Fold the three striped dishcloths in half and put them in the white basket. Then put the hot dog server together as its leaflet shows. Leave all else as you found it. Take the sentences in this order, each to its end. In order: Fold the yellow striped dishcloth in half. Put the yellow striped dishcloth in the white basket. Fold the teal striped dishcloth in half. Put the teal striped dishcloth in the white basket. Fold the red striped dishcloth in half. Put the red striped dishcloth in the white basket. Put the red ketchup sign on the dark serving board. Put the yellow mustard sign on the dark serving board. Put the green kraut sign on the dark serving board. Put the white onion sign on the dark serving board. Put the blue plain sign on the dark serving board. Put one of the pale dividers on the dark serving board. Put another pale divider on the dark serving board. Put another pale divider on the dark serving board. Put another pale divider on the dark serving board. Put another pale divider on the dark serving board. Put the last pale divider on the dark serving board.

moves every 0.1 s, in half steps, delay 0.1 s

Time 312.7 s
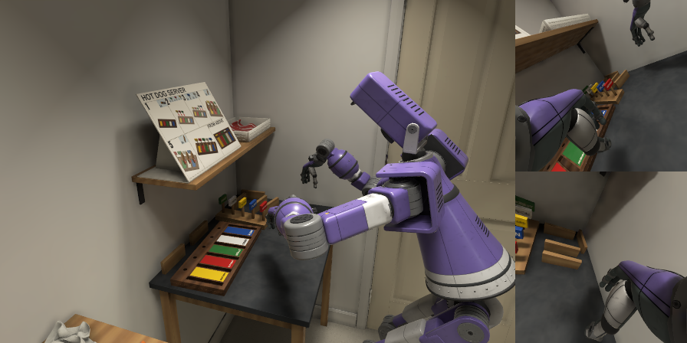C519 R560652629504600492453508588073t515503624i521590625m504590625r487591622e627644588 L515660531490597524538526411025t515473624i521433625m504433626r487433622e525604425

L497502500500500500500 B520504559
B521505560
L501500502 B519504556
B515503545
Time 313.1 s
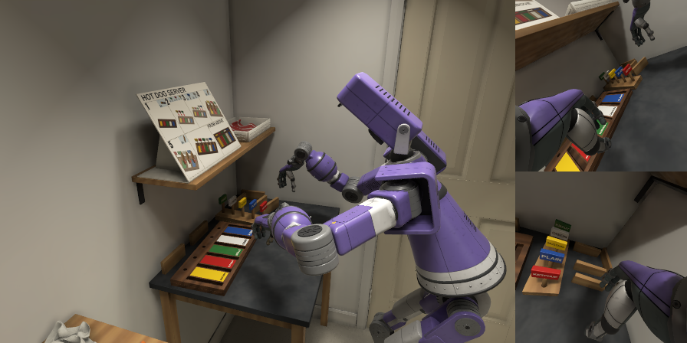C519 R529653618505600493439509579073t515503624i521590625m504590625r487591622e602644587 L501660513486597522552526419025t515473624i521433625m504433626r487433622e529604410

B509502528
R503498501500500500500 B503501510
B500500501
B500500501
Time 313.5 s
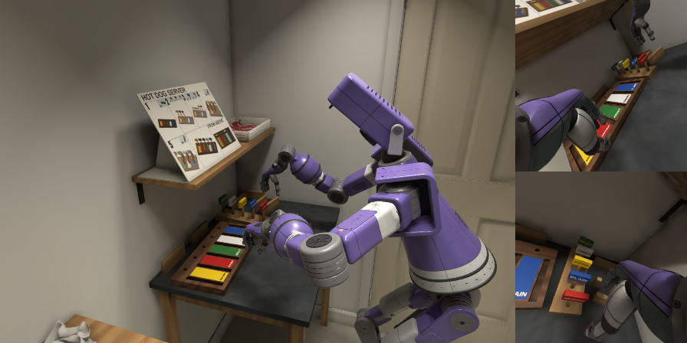C519 R512652609506600494432509573073t515503624i521590625m504590625r487591622e588644586 L494660503484597521560526424025t515473624i521433625m504433626r487433622e532604402

L500500500 B501500504
B502501506
B503501508
B504501510
